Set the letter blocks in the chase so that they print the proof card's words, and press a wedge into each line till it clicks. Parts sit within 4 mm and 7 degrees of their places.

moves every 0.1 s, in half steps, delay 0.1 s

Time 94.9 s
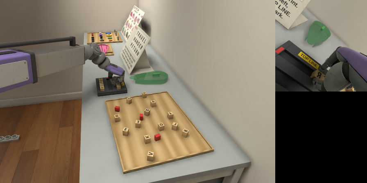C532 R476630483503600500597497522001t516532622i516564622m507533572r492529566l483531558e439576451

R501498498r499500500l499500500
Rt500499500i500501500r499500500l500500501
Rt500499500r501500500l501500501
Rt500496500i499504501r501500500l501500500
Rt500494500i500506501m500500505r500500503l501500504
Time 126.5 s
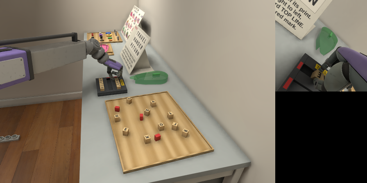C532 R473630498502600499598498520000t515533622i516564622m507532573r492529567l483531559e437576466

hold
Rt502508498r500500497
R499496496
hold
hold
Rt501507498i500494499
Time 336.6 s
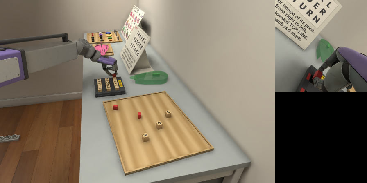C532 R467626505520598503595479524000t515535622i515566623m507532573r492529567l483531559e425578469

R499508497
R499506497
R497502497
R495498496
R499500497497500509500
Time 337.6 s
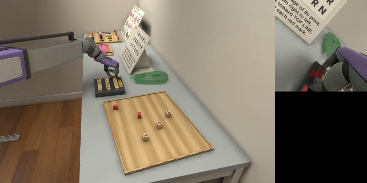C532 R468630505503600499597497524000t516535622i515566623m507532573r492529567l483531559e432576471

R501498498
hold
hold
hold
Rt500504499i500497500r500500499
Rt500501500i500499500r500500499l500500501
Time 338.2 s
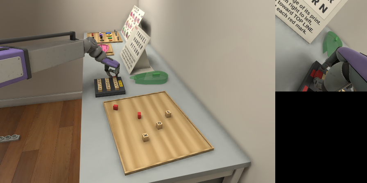C532 R468630505503600499597498524000t516535622i515566623m507532573r492529567l483531559e433576471

Rt500499500i500501500r499500500l499500500
Rr499500500l501500500
Rt500499499i500501500r500500499l501500500
Ri500502500r501500500l501500500
Rt500496500i500505500
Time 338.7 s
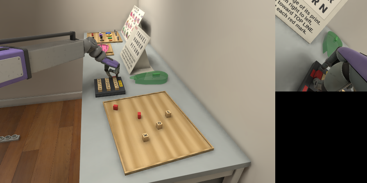C532 R468630505503600499597498524002t515533622i515567623m507532573r492529567l483531558e433576471

Rt500493500m500501506r500500503l499501504
Ri500502500m500502507r499501507l500500505
Ri500499500m500501505l499501509
R499488497501500503500m500501503r499502506l500501507
R495466496500502506500m500501503r500501503l500501507
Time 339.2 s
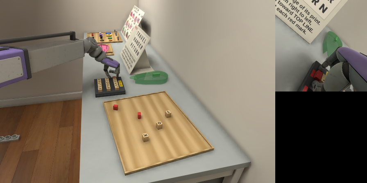C532 R468630505502600499597498524011t515526622i515570623m507534580r492530574l482531566e433576471

R488460492499502510500r500501503l500501504
R474482489500502513500m500501503
R472500488500502513500m499502505l500501502
R481502494
R495498496
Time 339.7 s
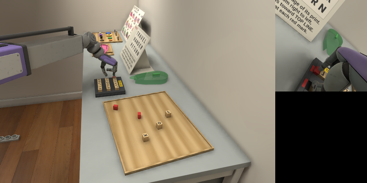C532 R463626503493600498597507523012t515526622i515570623m506536586r492531578l482532570e432570470

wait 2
R499498497
R499502497
R499506497
R499506497
R499506497
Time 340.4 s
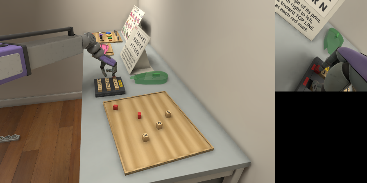C532 R463627503493600498597507523012t515526622i515570623m506536586r492531578l482532570e432571470

R499506497
R499508497
R499512497
R499514497
R499514497i499500500
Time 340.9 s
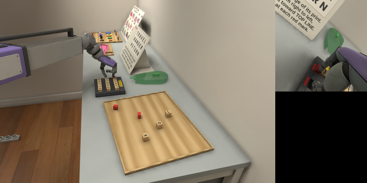C532 R463628503494600499597506523012t515526622i515569623m506536586r492531578l482532570e432572470

R499514497
hold
hold
R499500496t500499500i500500499
R501484496
R501466498i500500499
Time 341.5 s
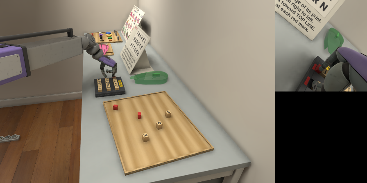C532 R463627503494600498597506523012t515525622i515569622m506537587r492531578l482532570e432571470

R499450496i500501500
R501446490500502500500
R504452476500504500500i500501501
R511464443501510498500
R517478407501516498500
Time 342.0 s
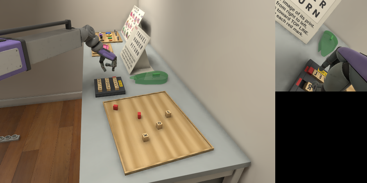C532 R463616500494600498598507521013t515525622i515570623m506537587r492531578l482532570e432563468

R522490381501522498500
R524496375501522496500
R524502375499522496500
R524508373498522495500
R524518375497522497500
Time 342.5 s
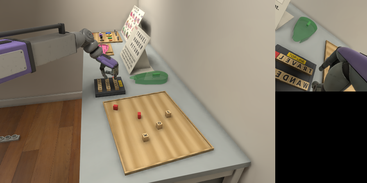C532 R470616467497600501600503500013t515525622i515570623m506537587r492531578l482532570e434562439

R522526379499522497500
R522534387499520497500
R518536396499518496500
R515530419497516497500
R511522444498512499500
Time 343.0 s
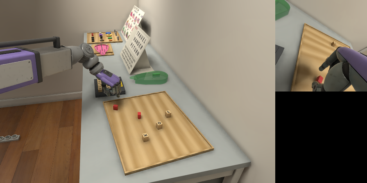C532 R475624440499600501599501484013t515525622i515570623m506537587r492531578l482532570e436569418

R508510471498506499500
R502502488
hold
hold
hold
R505518498t500503500i501494499
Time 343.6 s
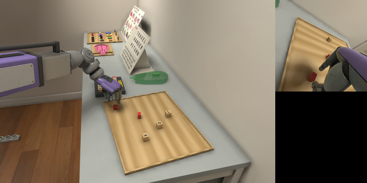C532 R476625436500600500598500481013t515525622i515570623m506537587r492531578l482532570e436570416

R509536499t500505500i501492499
R507534498i500494499
R503520499501500498500t500504500i499500500
R501508498t500504500i500501500
hold
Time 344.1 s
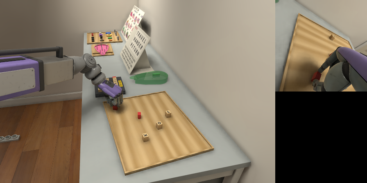C532 R477632436500600500598500481005t515530622i515564622m506537587r492531578l482532570e437576417

Rt500504500
Rt500501500i500503501
Rt500505498i500498500m500499498r500499498l501500499
Rt500506498i500495499m501498496r500499496l501499496
Rt501507498i501493499m501498496
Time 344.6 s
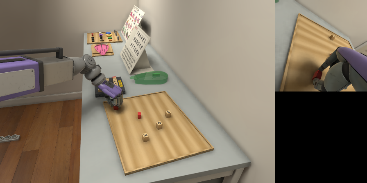C532 R478632436500600500598500481002t515534621i516566623m506536586r492531577l482532570e437576417

Rm500498496r500499496l502499496
Rm500498496r500499496l501500496
R501486498t500506498m500498496r500499496l501500496
R501460498m500499496r500499496l501500496
R494440517501496498500m500499496r500499496l501500497
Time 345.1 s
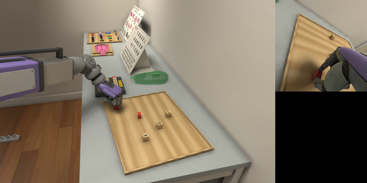C532 R478630436500600500598500481000t515535621i516566623m507533579r492529572l483531563e437573416

R483432549499490496500i500493499m500499496r500499496l500500497
R470440587498484493500
R464456612498480489500m500500497r500500497
R461474626498478487500
R459484632500476487500
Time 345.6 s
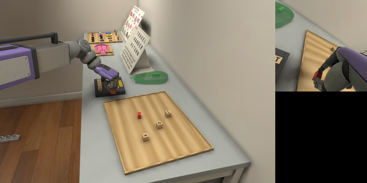C532 R471616456507600499600493493000t515534621i515565623m507532574r492528567l483531559e429565434

R457494631499476489500i501495499m500500499r500501498
R457504633500476487500
R459514627502476488500
R462520618504478489500
R470526595503482491500
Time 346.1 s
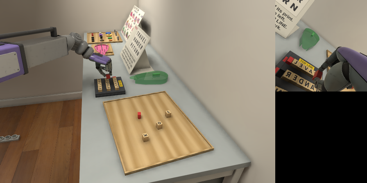C532 R461617490518598500597482514000t515534621i516565623m507532573r492529566l483531559e418570460

R481532563502486494500
R489528532501490496500
R496512511
hold
R499498496502500501500
